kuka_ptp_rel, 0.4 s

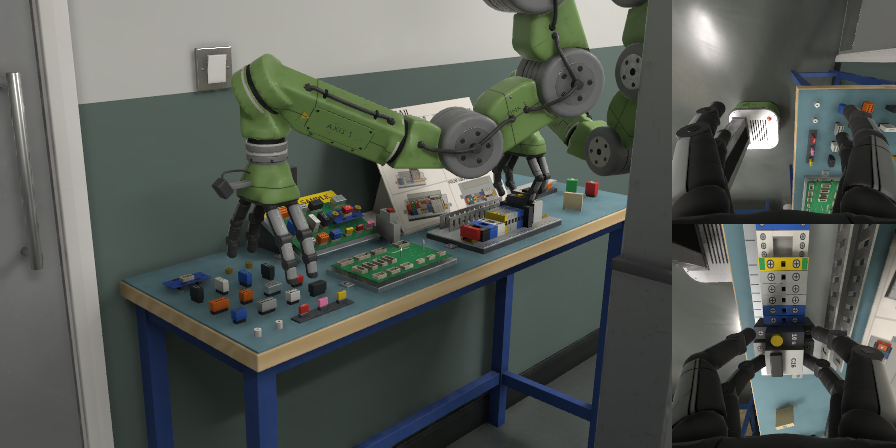R joints 21 -13 25 103 117 152 95, 389 -312 92, 1 1 -100, 100 0 1, 61, tips 18 -39 147, 18 39 147, -18 28 148, -18 -28 148. L joints 58 -23 71 66 119 150 -122, 279 518 164, 0 0 -100, 100 -4 0, 126, tips 18 74 147, 18 -74 147, -18 -74 147, -18 74 147. Torso joints 831. Base. Camera -567 1185 545, 69 -66 -29, -69 -72 -1

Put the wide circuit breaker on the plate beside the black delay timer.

R: PTP_REL {A1 0.03, A2 0.56, A3 -1.92, A4 0.58, A5 2.06, A6 -2.27, A7 2.14}
R: GRIP(61.7)
